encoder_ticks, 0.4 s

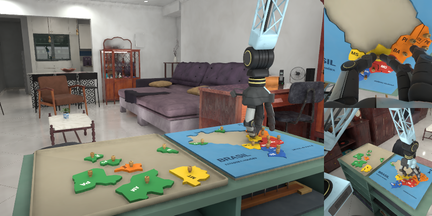R joints 31 43 -3 113 0 22 52, 563 -347 52, 1 -5 -100, 7 -100 5, 6, tips 0 -16 175, 30 94 176, 0 14 177, -30 95 176. Torso joints 537. Base. Camera 102 550 326, 73 -66 -19, -67 -74 -1
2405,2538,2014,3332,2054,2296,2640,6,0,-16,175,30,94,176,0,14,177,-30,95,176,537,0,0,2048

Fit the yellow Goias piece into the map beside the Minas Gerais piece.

2406,2551,2014,3334,2057,2282,2640,0,0,-6,172,30,94,176,0,-2,171,-30,95,176,537,0,0,2048
